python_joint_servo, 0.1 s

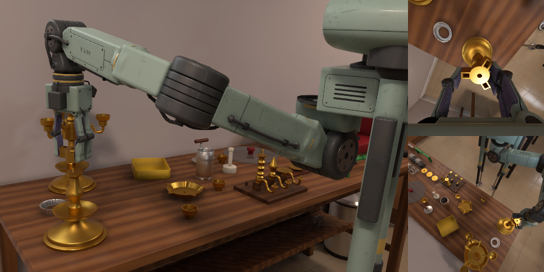R joints -71 110 83 83 70 100 65, 716 252 210, -1 0 -100, -98 -18 1, 54. Torso joints 598. Base. Camera 43 813 467, 49 -84 -24, -85 -52 6
arm.servo_j([-1.245, 1.928, 1.445, 1.441, 1.223, 1.737, 1.141])
arm.gripper.move(0.054)
torso.move(0.598)
base.move(0.000, 0.000, 0.000)

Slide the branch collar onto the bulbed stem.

arm.servo_j([-1.246, 1.923, 1.448, 1.447, 1.227, 1.730, 1.138])
arm.gripper.move(0.036)
